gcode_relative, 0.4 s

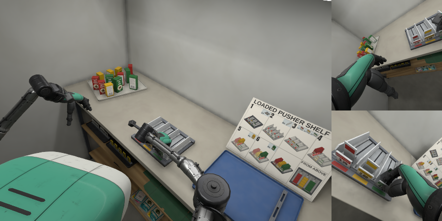R 607 42 59, 3 -1 -100, 95 -31 3, 0, tips 15 38 124, 24 52 126, 6 51 125, -10 43 56, -22 42 51. L 480 377 228, 0 0 -100, -100 0 0, 96, tips 15 12 123, 21 -106 124, 4 -106 125, -12 -107 122, -28 -104 102. Base. Camera 26 -213 772, 74 30 -60, 42 -91 6

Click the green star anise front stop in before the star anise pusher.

T1 G91 G1 X0.0 Y0.0 Z-7.3
